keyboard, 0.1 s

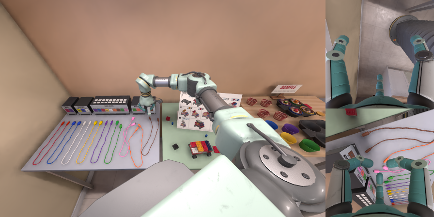R -100 552 517, -1 100 1, -69 0 -73, 34, tips 0 -25 133, 21 13 133, -23 13 133. L -475 297 -81, 0 100 0, 70 0 72, 142, tips 0 82 147, 71 -41 147, -71 -41 147. Base. Head -31 45. Camera 725, 0 71 70, 100 0 0

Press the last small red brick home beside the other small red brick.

R> d8 f8 w18 q8 x10 middle 1 0 0
